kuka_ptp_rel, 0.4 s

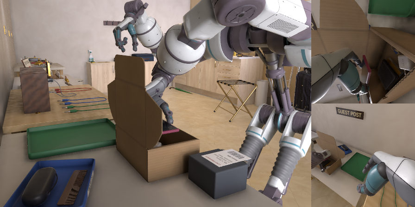R joints 5 64 68 125 100 -97 26, 427 -508 361, -5 38 -92, 100 1 -5, 28, tips 22 25 153, 22 91 154, 9 55 93. L joints 132 2 -118 114 57 -115 82, 613 -30 137, 15 80 -58, -99 16 -4, 43, tips 18 -16 153, 23 -101 155, 9 -56 78. Torso joints 395. Base. Camera 1106 616 387, -59 -78 -23, -80 60 0

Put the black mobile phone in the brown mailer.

R: PTP_REL {A1 -0.09, A2 -0.09, A3 -0.15, A4 0.00, A5 -0.11, A6 0.09, A7 -0.10}
R: GRIP(27.2)
L: PTP_REL {A1 0.09, A2 -1.15, A3 -1.69, A4 -0.94, A5 0.44, A6 1.54, A7 1.07}
L: GRIP(27.7)
SET_torso({t1 1.2})
